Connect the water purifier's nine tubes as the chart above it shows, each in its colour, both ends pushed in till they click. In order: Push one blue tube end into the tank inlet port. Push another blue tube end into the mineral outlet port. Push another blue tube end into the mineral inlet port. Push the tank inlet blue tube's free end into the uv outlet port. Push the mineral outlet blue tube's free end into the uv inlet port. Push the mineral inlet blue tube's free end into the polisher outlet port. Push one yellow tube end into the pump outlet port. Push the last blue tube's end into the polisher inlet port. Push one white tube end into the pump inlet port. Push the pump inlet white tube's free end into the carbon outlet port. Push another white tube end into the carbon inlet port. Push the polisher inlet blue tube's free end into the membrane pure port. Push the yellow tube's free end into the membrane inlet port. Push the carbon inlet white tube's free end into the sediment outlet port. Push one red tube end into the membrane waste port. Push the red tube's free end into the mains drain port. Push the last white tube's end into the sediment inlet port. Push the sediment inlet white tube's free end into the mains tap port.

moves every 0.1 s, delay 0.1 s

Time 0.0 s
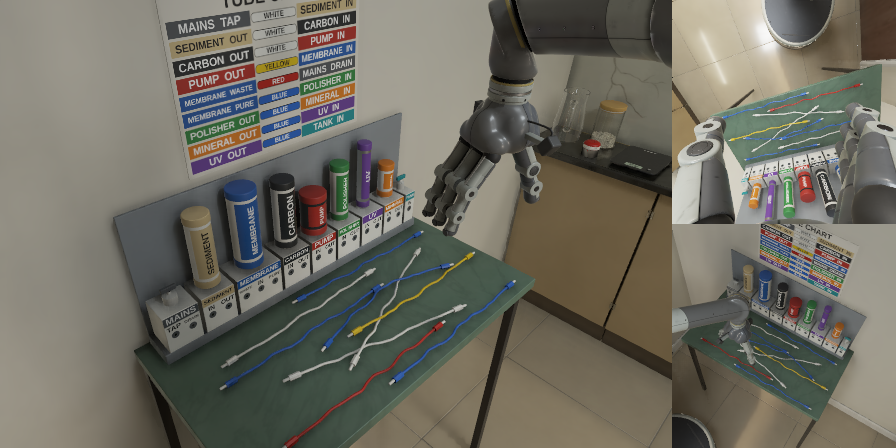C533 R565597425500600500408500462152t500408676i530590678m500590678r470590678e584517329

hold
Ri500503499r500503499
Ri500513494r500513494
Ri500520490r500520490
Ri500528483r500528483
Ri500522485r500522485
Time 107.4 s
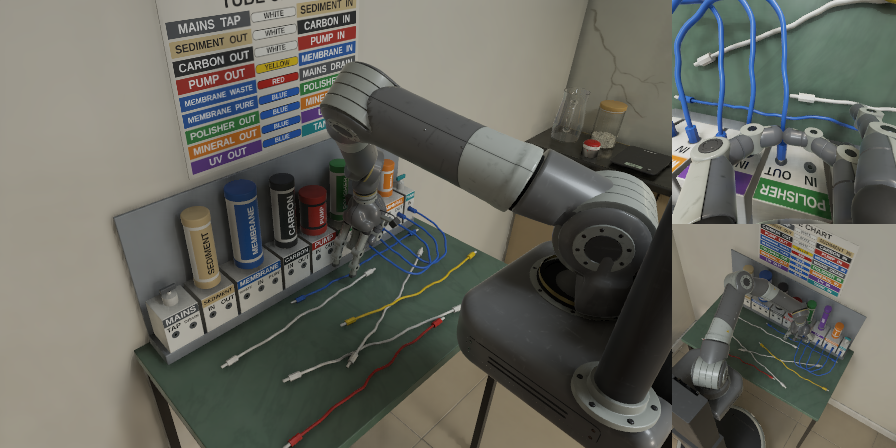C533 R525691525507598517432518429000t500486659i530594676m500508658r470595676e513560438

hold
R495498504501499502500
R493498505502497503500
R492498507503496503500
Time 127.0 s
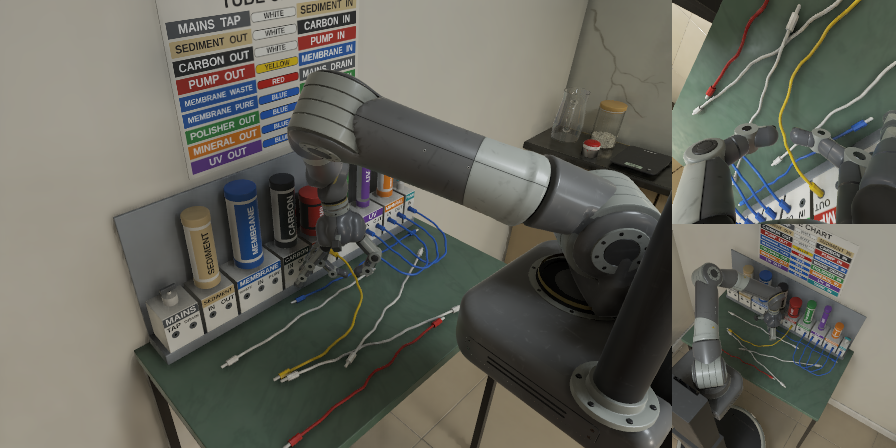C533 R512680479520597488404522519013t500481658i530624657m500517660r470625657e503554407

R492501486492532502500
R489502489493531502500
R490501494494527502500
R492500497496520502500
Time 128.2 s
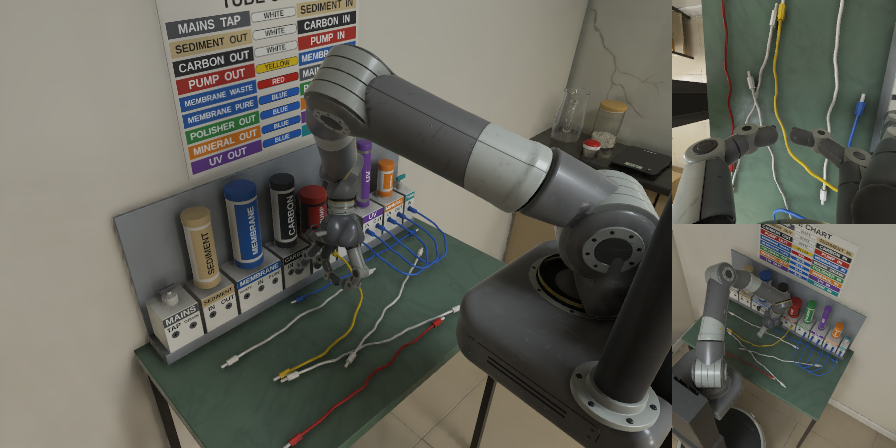C533 R506681472500595467434524571013t500481658i530624657m500517660r470625657e508550420

R496522504
R495530506
R495532506
R498527503
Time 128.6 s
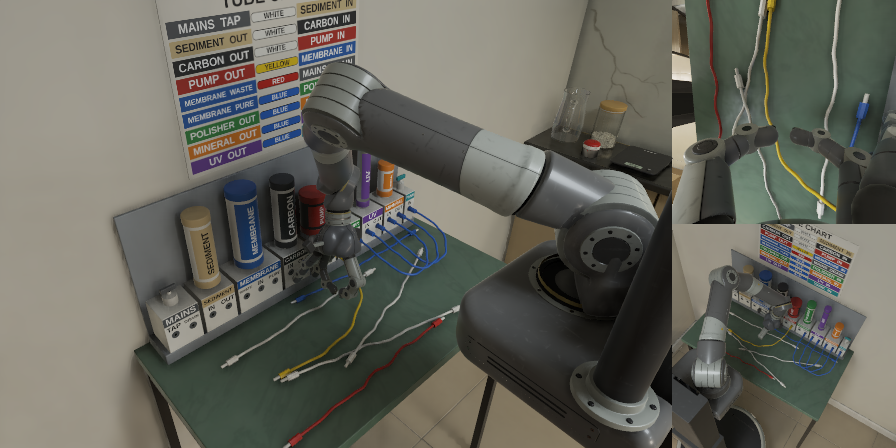C533 R504693474500594467434525571013t500481658i530624657m500517660r470625657e506559425

R499519501501501501500
R500513500
R501508500
R503504498
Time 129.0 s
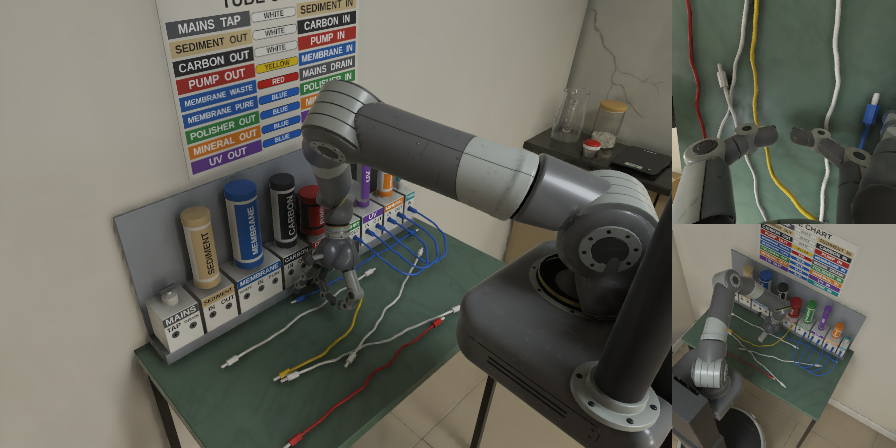C533 R504699474499595467435524572013t500481658i530624657m500517660r470625657e506564427

R506501494e497501493
R511500489e497497491
R516500485
R520500482
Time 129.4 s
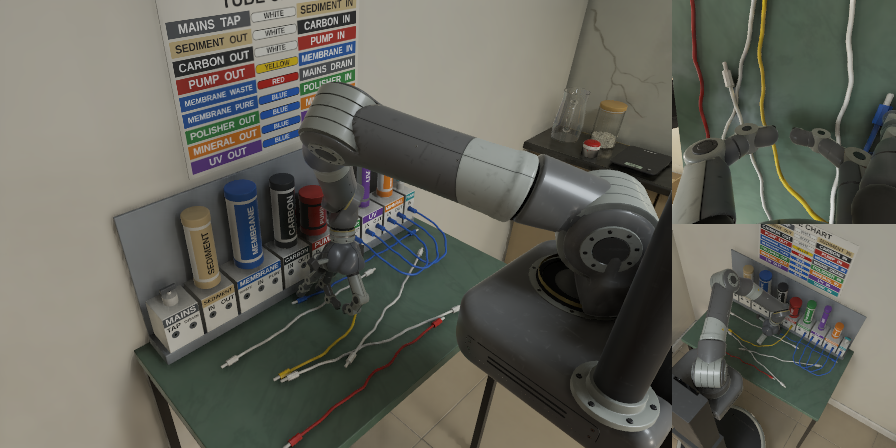C533 R507700471499595468435524572013t500481658i530624657m500517660r470625657e505564425

R523500480
R525500479
R525500480
R520500484
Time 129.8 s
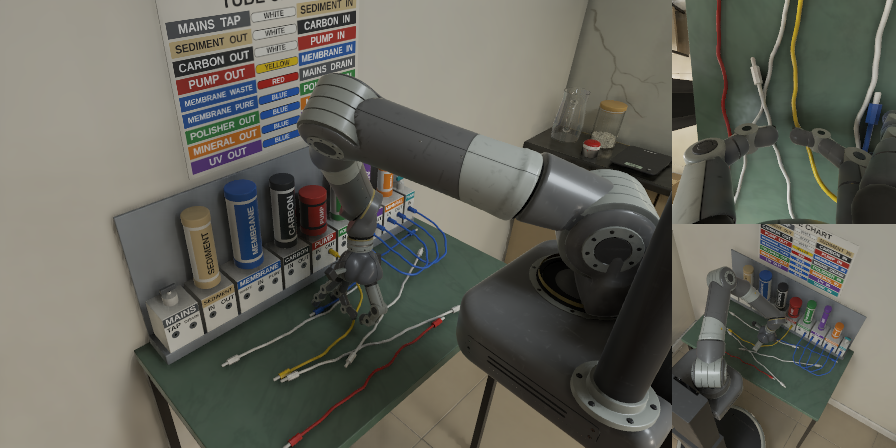C533 R518700462499595468435524572013t500481658i530624657m500517660r470625657e505560422

R514500489
R507500494
hold
hold
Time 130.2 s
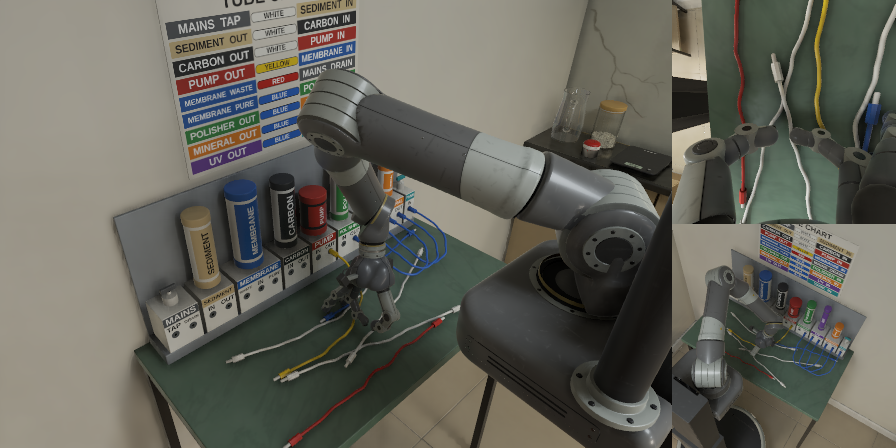C533 R523700458499595468435524572013t500481658i530624657m500517660r470625657e505558420

hold
hold
hold
R499489502501492500500e498495489
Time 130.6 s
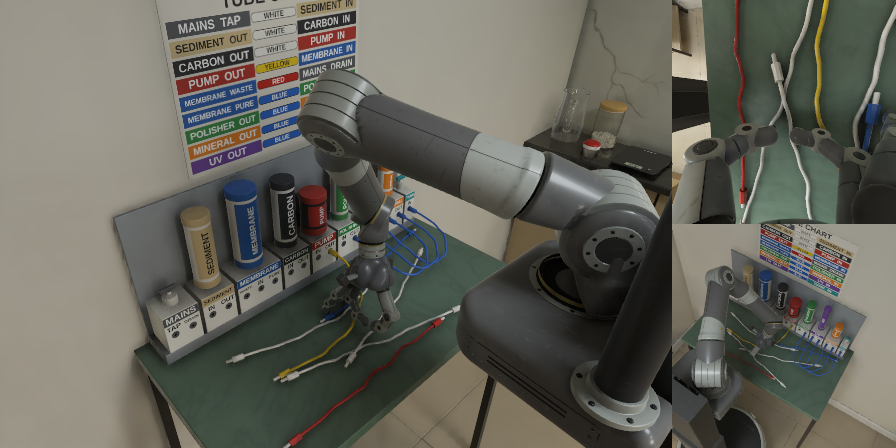C533 R523700458499595468435524572013t500481658i530624657m500517660r470625657e505558420

R497479503502484501500e498490482
R494479504503476501500e497490477
R492485506504470501500e495495475
R492490506504467502500e495499476
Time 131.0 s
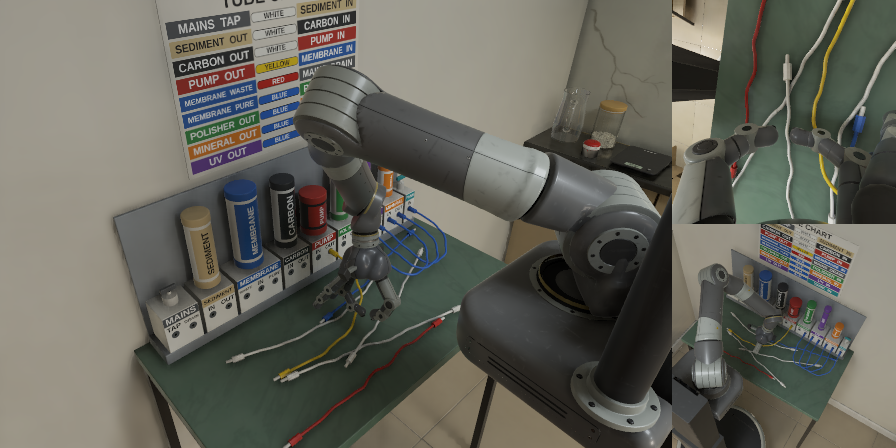C533 R521692459506596472417520551013t500481658i530624657m500517660r470625657e504555414

R492493506503467502500e495501477
R492495506503467503500
R492496506503467503500
R493497506503468504500
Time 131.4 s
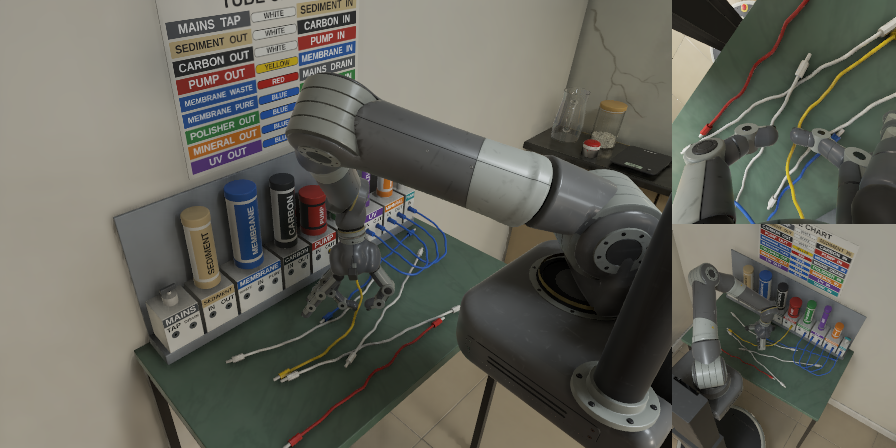C533 R518690462514597482401515504013t500481658i530624657m500517660r470625657e502554404

R493498506502468504500
R493499506501467504500
R492499506501467504500
R492498506501467505500e500498493
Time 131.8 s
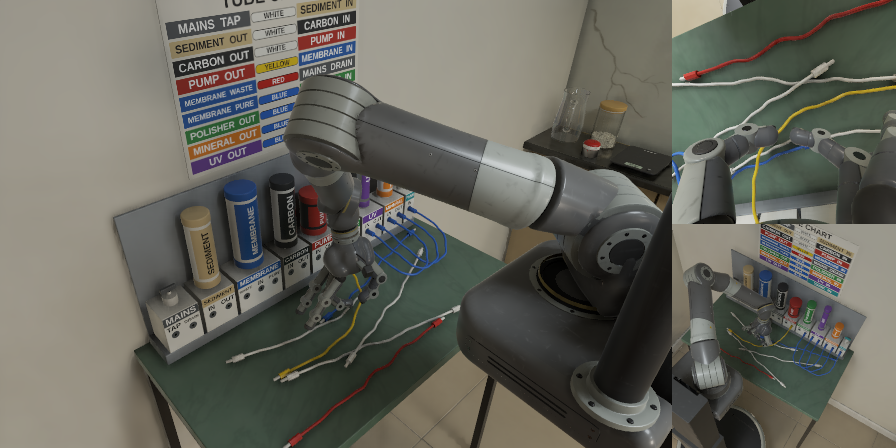C533 R514689466514599492411509456013t500481658i530624657m500517660r470625657e502553399

R492498506500467505500
R493499506499467504500
R492499507499467504500
R492498507498467504500
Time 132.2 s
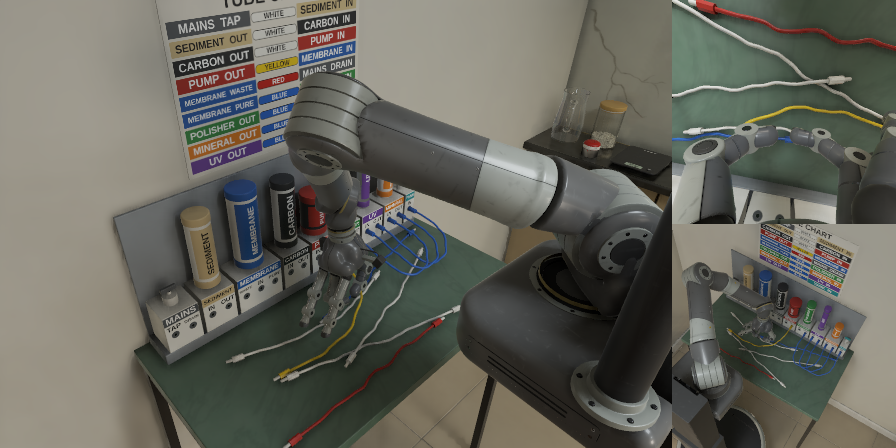C533 R511688468510599497444503417013t500481658i530624657m500517660r470625657e502552398

R493498507497467504500
R493499507497467504500
R493499507497468503500e502499508
R492498506496467503500e501501508
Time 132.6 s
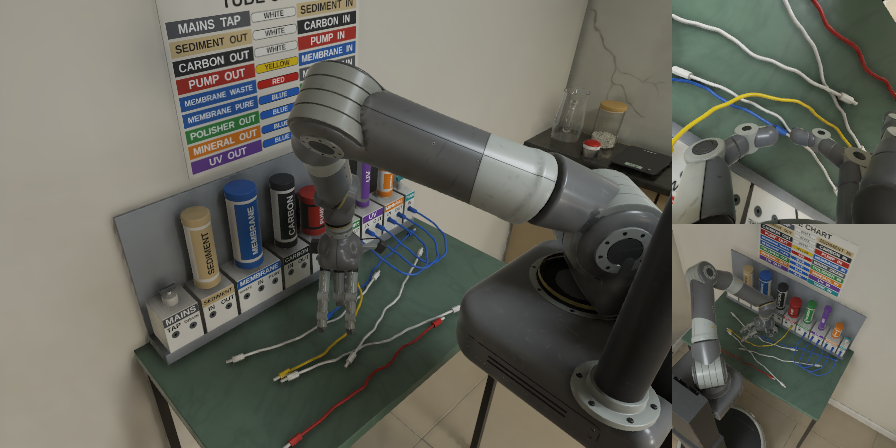C533 R507688471506600497491497400013t500481658i530624657m500517660r470625657e503550402

R492498506496467502500
R493499507496467501500
R493499507496469501500
R494499506496474501500
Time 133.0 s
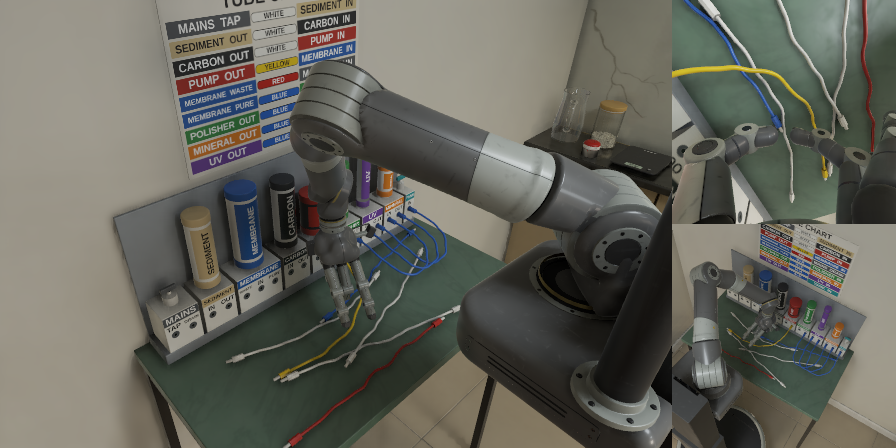C533 R504687474506600493542491409013t500481658i530624657m500517660r470625657e504551406

R496499504497480500500
R497499502498487500500
R498499502499493500500
R500500501500497500500
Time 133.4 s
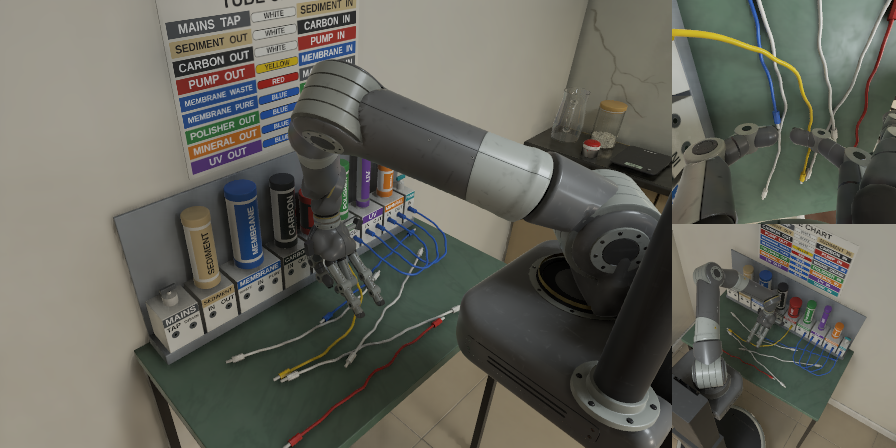C533 R502686476508599491564488424013t500481658i530624657m500517660r470625657e504552409

hold
hold
R500500500500500500500
hold
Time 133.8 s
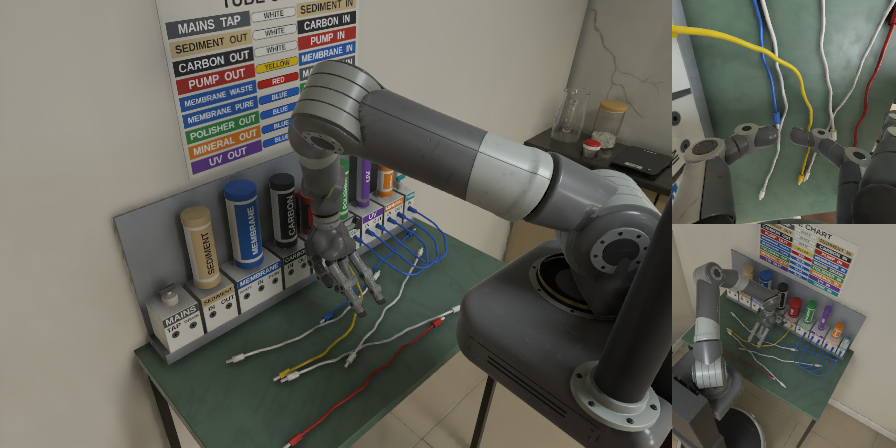C533 R502687476508599491566488426013t500481658i530624657m500517660r470625657e504552409

hold
R498512498501496501500t500496500m500504500
R495524497502491502500
R494533496502489502500m500503500
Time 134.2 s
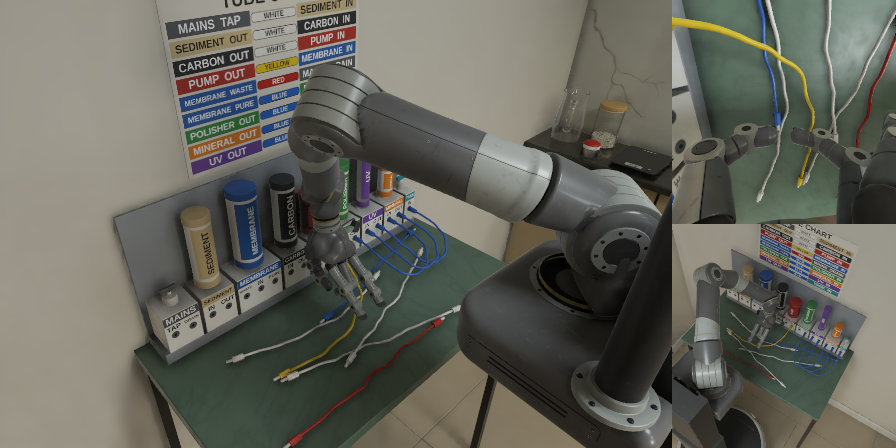C533 R501692475508599493571489430018t500478658i530624657m500520660r470625657e503555409

R494536496502489503500
R497530497502492502500
R499519499501497501500
R500511499
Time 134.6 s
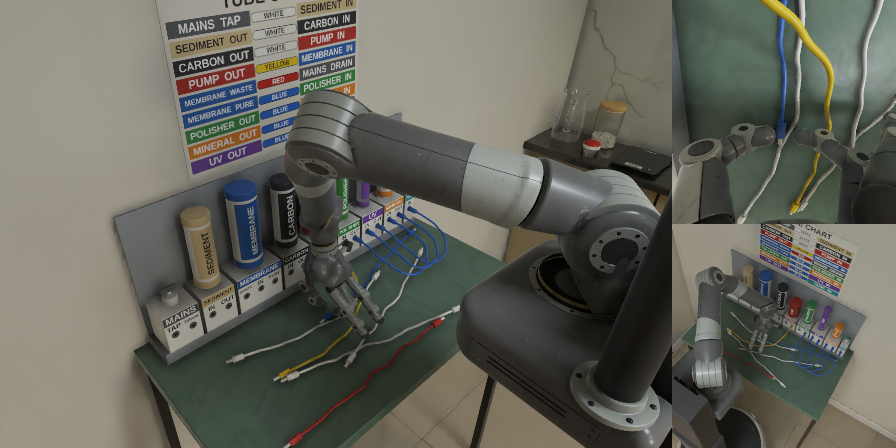C533 R499704474506600495578492439020t500477658i530624657m500521660r470625657e501562410

R499506500
R497503502500502500500
R495501505500503500500
R492500508500504500500
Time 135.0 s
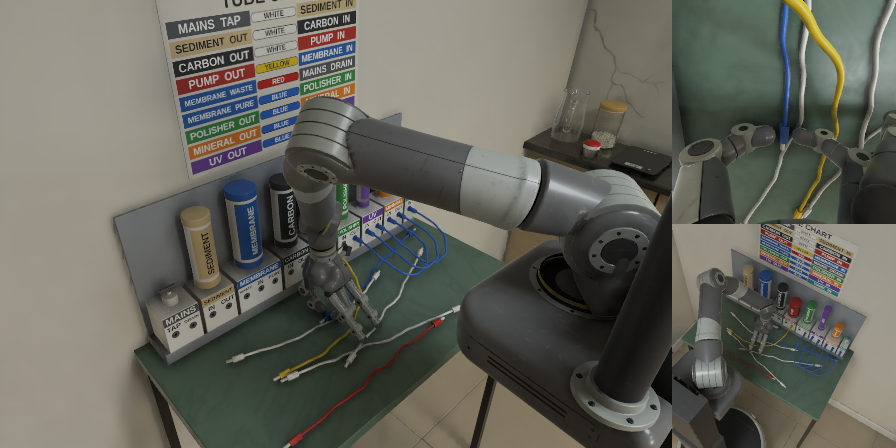C533 R498706475506600495577492437020t500477658i530624657m500521660r470625657e501564411

R490499509500505501500
R492499507500504500500
R495500506500503500500
R504500505
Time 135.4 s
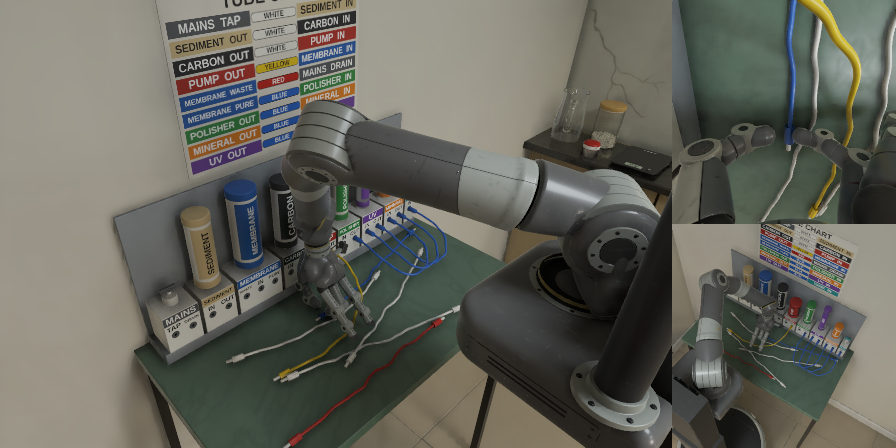C533 R495706478506600495573492432021t500477658i530624657m500521660r470625657e501566413

R513499506t500501500m500499500
R514498506
R509498505
R504499502
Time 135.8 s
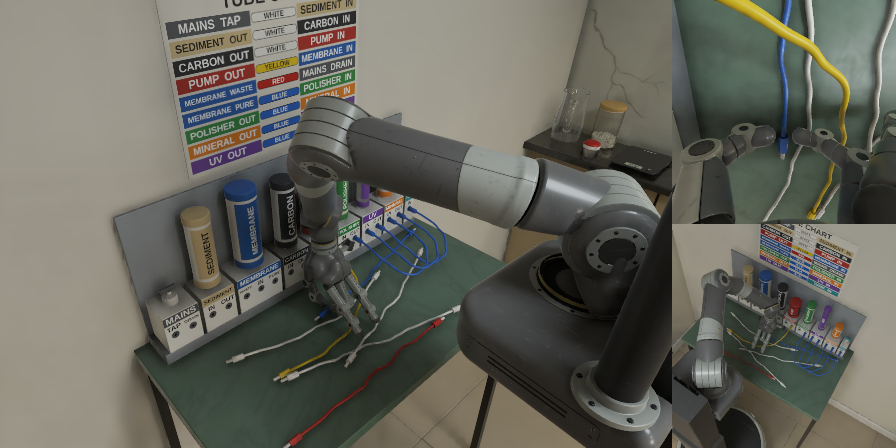C533 R499706481505600495573493432019t500478658i530624657m500520660r470625657e502565416

R501499501
hold
hold
hold
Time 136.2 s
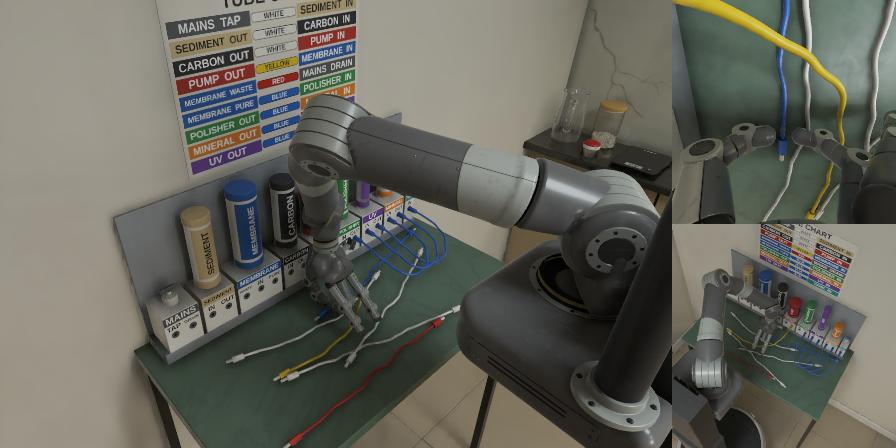C533 R500706481505600495573493432019t500478658i530624657m500520660r470625657e502565416

R501502499t500501499m500498499r500499501
R502504499501499500500t500505497i500496503m500492496r500495504
R501505500t500502499i500500501m500497499r500499501
R500506500t500506498i500496504m500492497r500496504
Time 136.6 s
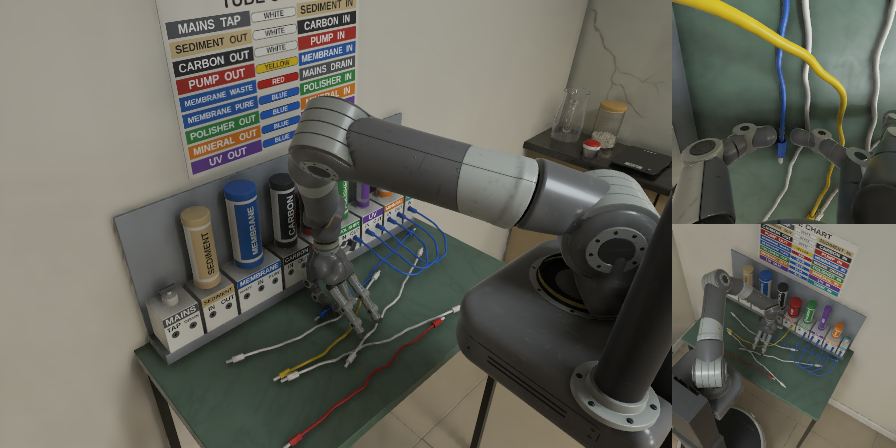C533 R500707481505600496573493432013t500480657i530622659m500516658r470622659e502566416

R500505500t500500501i500502498m500500501r500502498e498508499
R500503500t500503499i500496503m500495498r500496503e499504499
R499501498t500499501i500502498m500502502r500502498e500500500
R498500497t500502499i500502498m500496499r500503498e499500497
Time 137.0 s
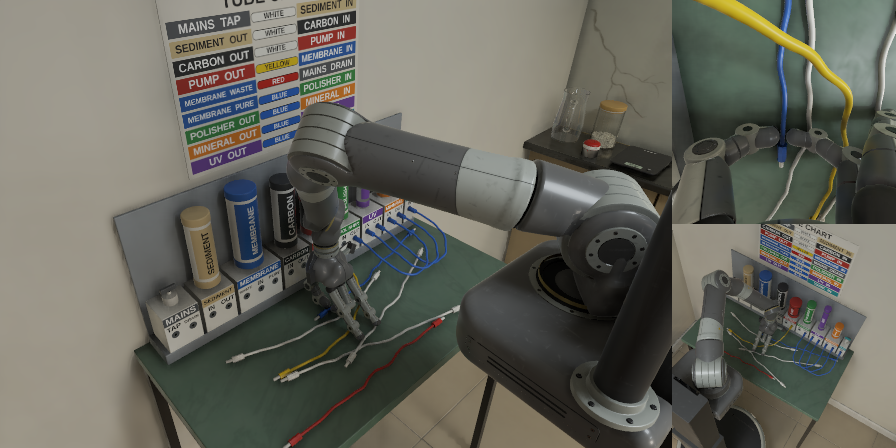C533 R500708481505600496573493432007t500482656i530618663m500512657r470618663e501568416

R498500497t500507497i500501499m500489496r500502498
R498500497t500513493i500497503m500480489r500496503
R498500498t500514493i500495504m500480488r500492506
Rt500515492i500493505m500481488r500492506
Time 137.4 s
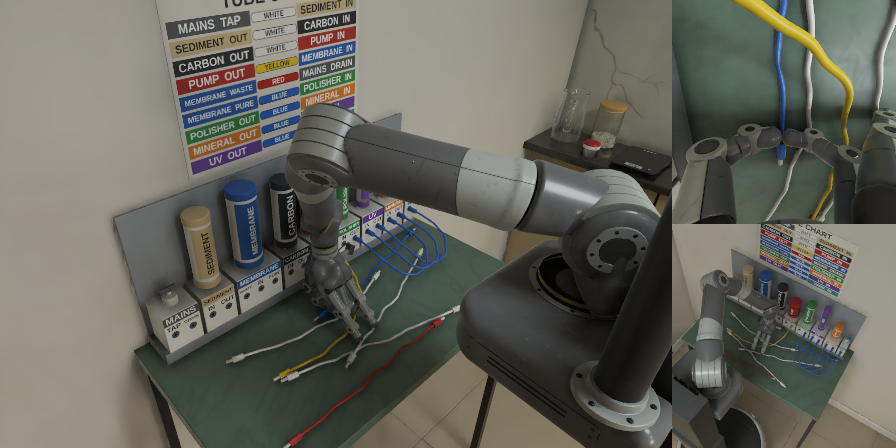C533 R499708479505600496573493432000t500485656i530617663m500508657r470617664e501568414

Rt500515492i500492506m500480488r500492506
R500499500t500515492m500479487r500492505
R500496500t500515491i500492505r500492505
R500491500t500516491i500493505m500478486r500494504
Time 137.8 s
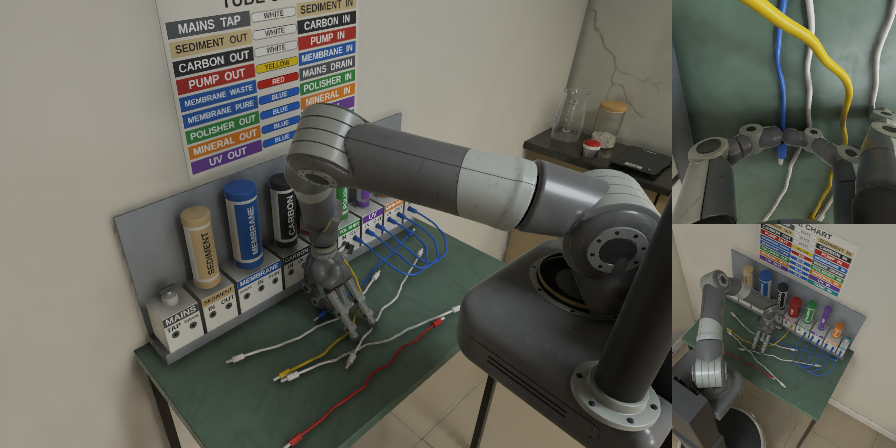C533 R499708479506600495573493433000t500486657i530614666m500508658r470608670e501568414

R500480500t500516490m500477485r500493504
R500471500i500495503r500496502
R500471500t500517489i500498501r500498501
R500477500m500476484r500498501
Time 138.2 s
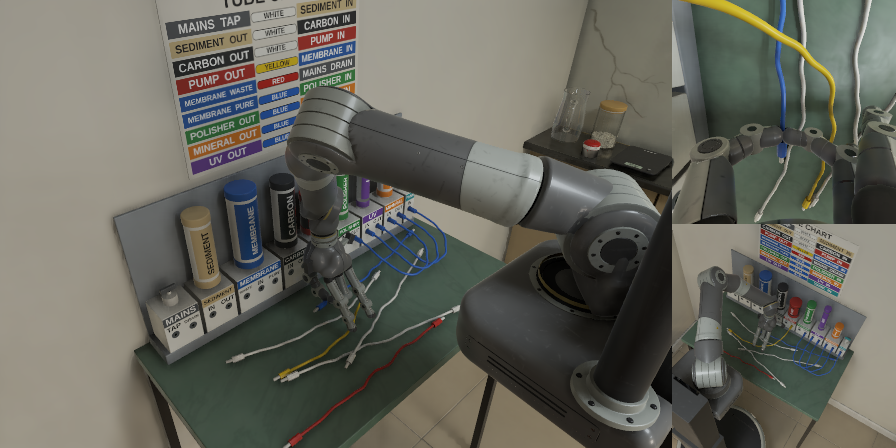C533 R499697479505600496573494432000t500486658i530605672m500508659r470601674e502559412

R500487500i500497501r500497501
Ri500496502r500498501
Ri500495503r500498501
Rt500518488i500495503r500497501
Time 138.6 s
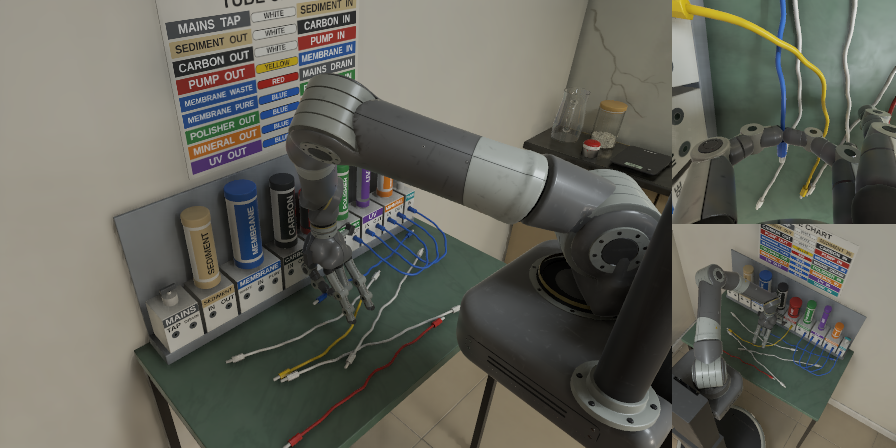C533 R499694479505600496573493432000t500487659i530603673m500508659r470599675e503557411

R499498499i500496502r500498501
R494486493i500498501r500498500
R486474485i500499500m500475483r500498500
R475470472500501500500i500499500
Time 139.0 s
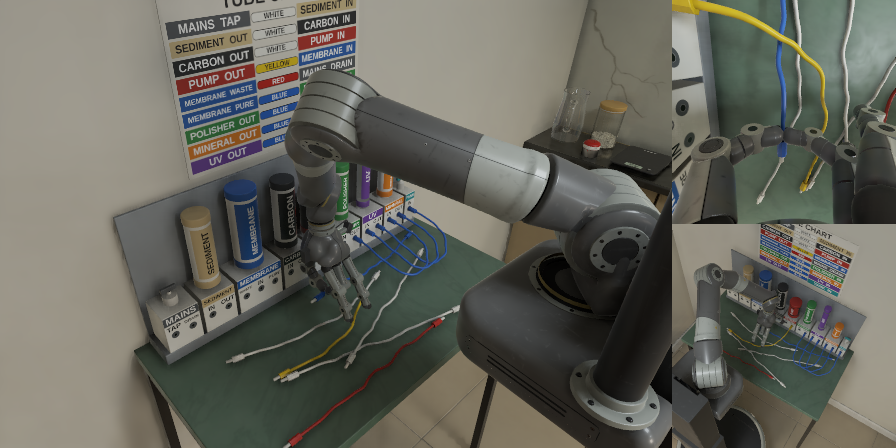C533 R497689477505600496573494432000t500487659i530599675m500508660r470595676e503555409

R465474462500502500500
R459484456501503501500i500497501m500475482
R458494453i500497501
R457498452501502501500e499503462
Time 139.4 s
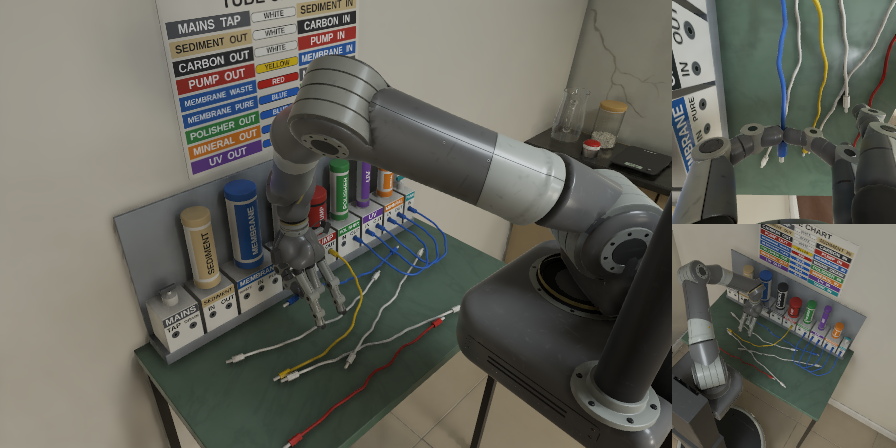C533 R479680457503600497571495430000t500487659i530596676m500508660r470594676e504546390

R457500453501502502500
R458499452501502502500
R461495452501503502500
R471484450501504501500
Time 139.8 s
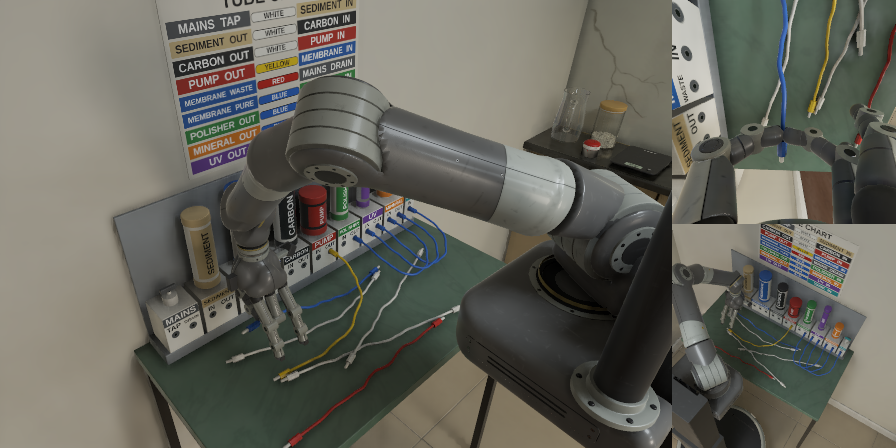C533 R460679436501600499568498427000t500487659i530595676m500508660r470594676e505548375

R485471450501505501500
R501459455500506501500
R513453461500507500500
R518451465500507500500
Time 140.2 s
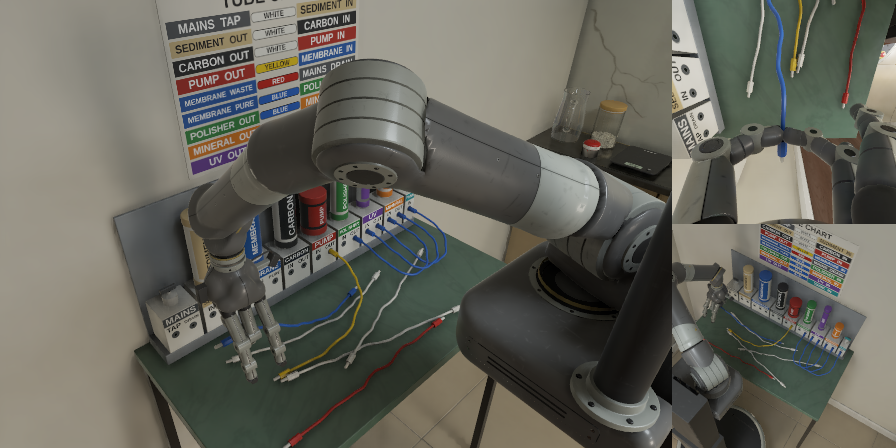C533 R458665418500600500562500422000t500487659i530595676m500508660r470594676e512540363

R519451464500507500500e539465473
R519450464499507499500e541468476
R519450464499507498500e543469480
R518450464500508499500
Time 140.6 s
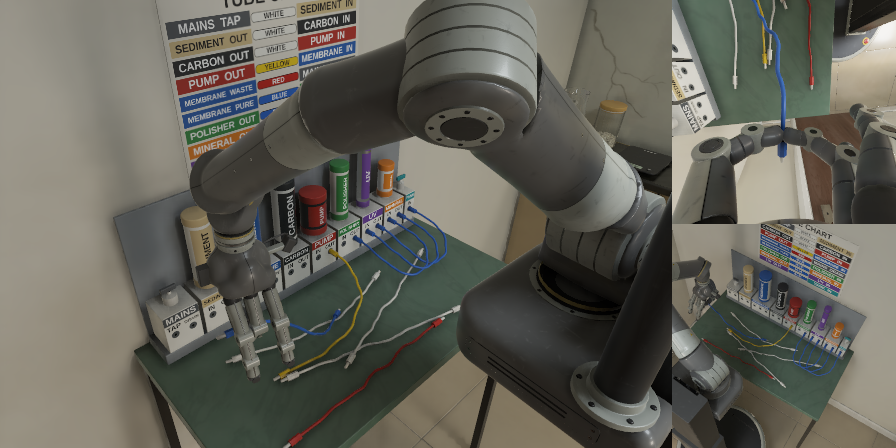C533 R466643402499600500553500415000t500487659i530595676m500508660r470594676e529523351

R518450465500508499500
R520450467500509498500
R520451474500513498500
R518463499500521499500e530477514
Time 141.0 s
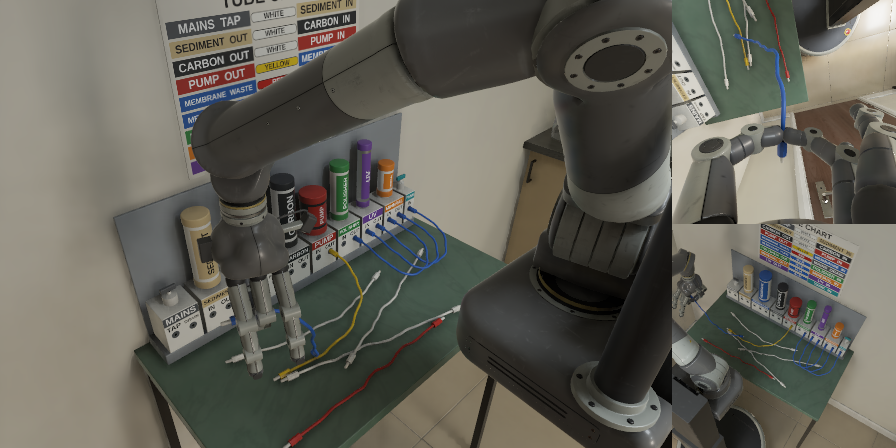C533 R474621387499600500540500409000t500487659i530595676m500508660r470594676e551510345

R515477526499529499500e514478530
R511490546499533498500e500484535
R509498554500533498500e490495524
R509501554500533499500
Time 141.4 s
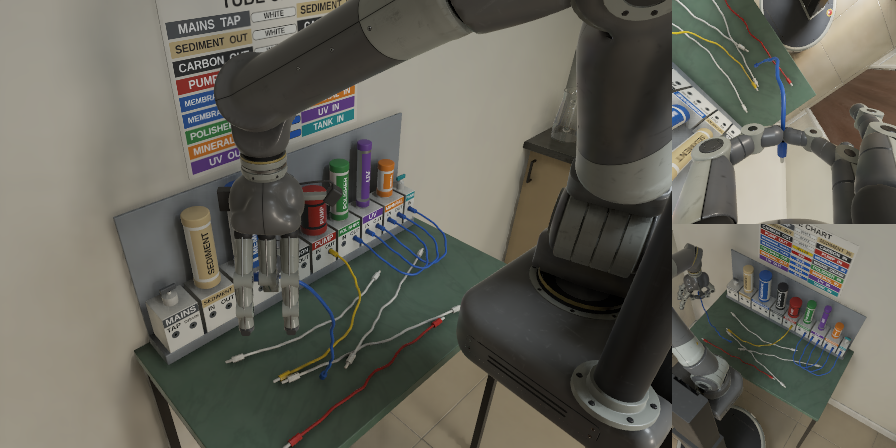C533 R481613403500600499491499400000t500487659i530595676m500508660r470594676e558501358

R509501553500532500500
R509501555501532500500
R509501557501532499500
R512503558500530499500
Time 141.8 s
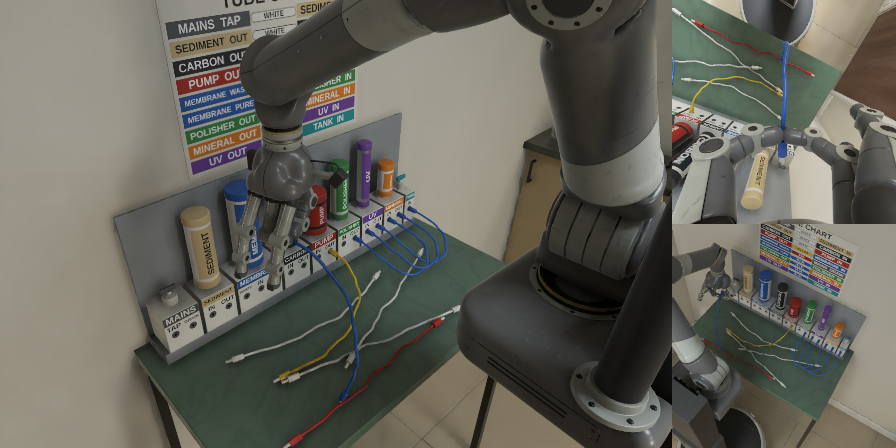C533 R484613423500600499449499414000t500487659i530595676m500508660r470594676e551503360

R516505560500528500500
R520507561501523500500
R523509559501518500500
R524510558501515500500
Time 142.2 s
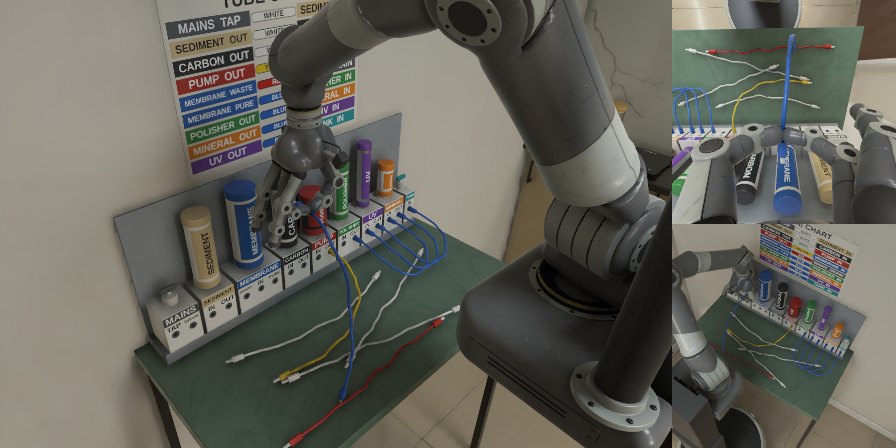C533 R492616450501600499420500440000t500487659i530595676m500508660r470594676e538508370

R525510558501514501500
R526511558501514501500
R526514557501513500500
R526521554501508500500
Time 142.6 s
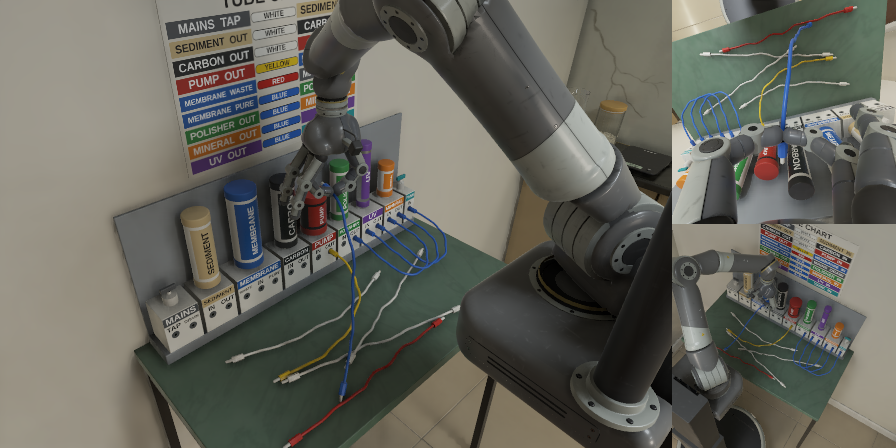C533 R503621476500600499408500460000t500487659i530595676m500508660r470594676e528513386

R524530549
R523539542501497500500
R522546536501492500500
R519551532501489501500
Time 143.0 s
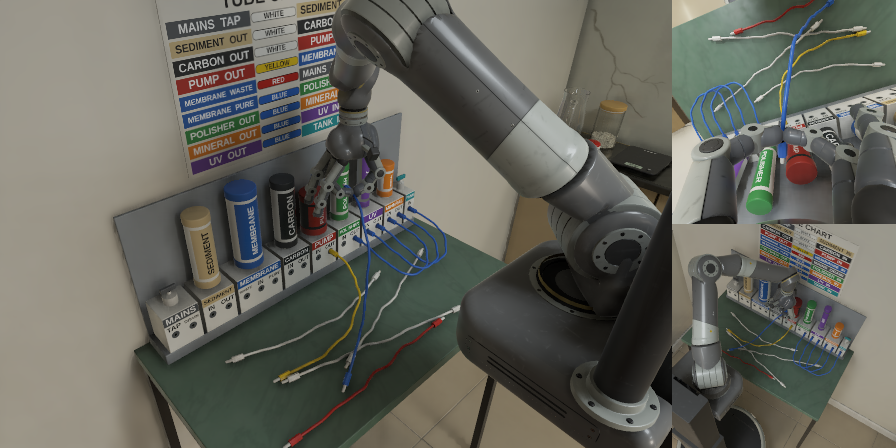C533 R514636496501600499408500461000t500487659i530595676m500508660r470594676e520523405

R516554528501486501500
R512557524502483500500
R508560519503481500500
R506561514506482500500
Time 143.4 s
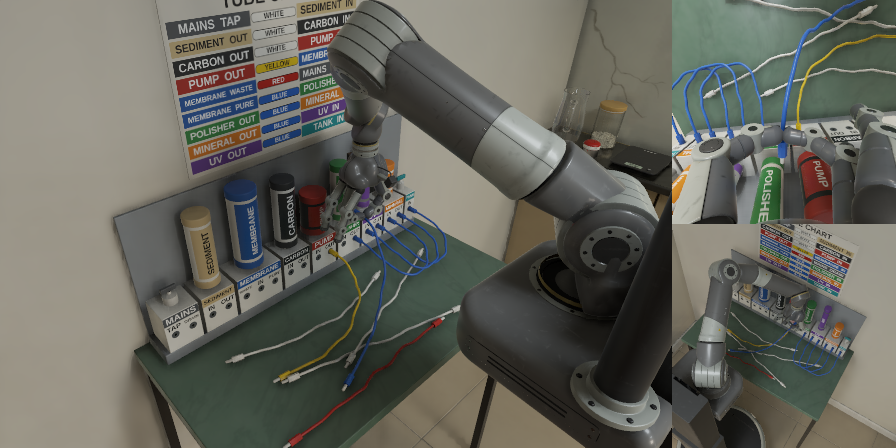C533 R520660508501600499419500442000t500487659i530595676m500508660r470594676e516537423

R505560511508485500500
R499547509507490501500
R494533509505495501500
R492521507
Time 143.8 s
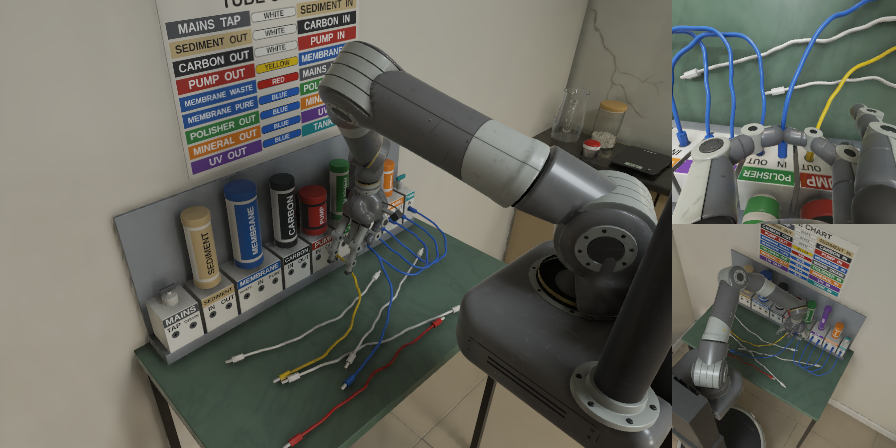C533 R521685514500600508431505428000t500487659i530595676m500508660r470594676e512553433

R494512505502499500500
R497505502
R499501500
hold
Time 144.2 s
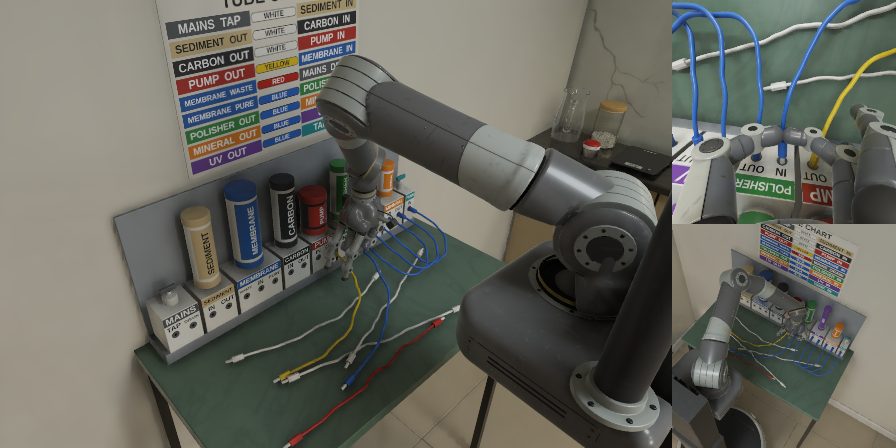C533 R520688516500600509431507428000t500487659i530595676m500508660r470594676e511556434

hold
hold
R498504502
R496508505
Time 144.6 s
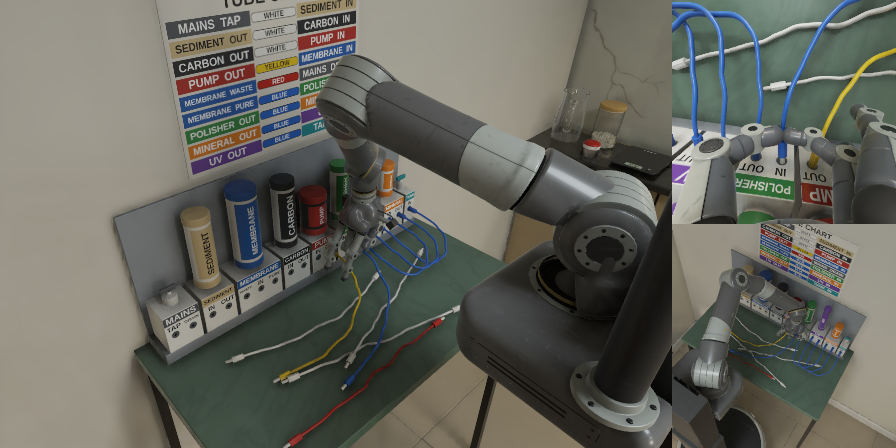C533 R519689516500600510431507428000t500487659i530595676m500508660r470594676e511557434

R496508505
R497504503501501500500
R498502502
R498501502
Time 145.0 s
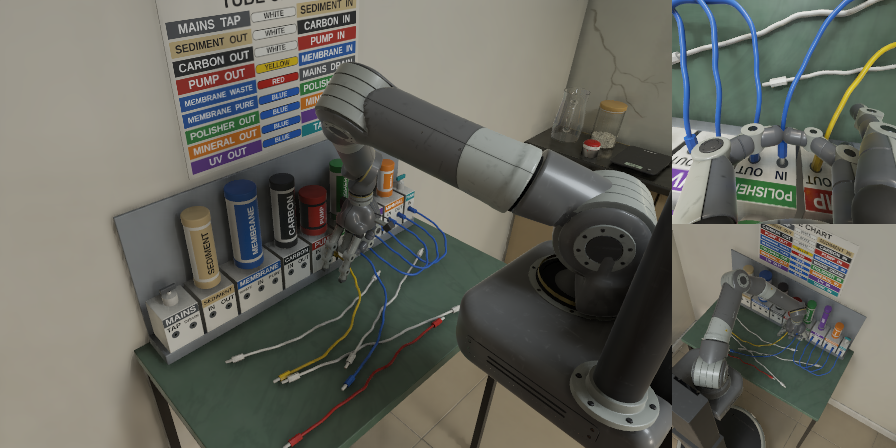C533 R518691518500599510431507428000t500487659i530595676m500508660r470594676e511560435

R497501503
R496499502
R496498501
R495497501
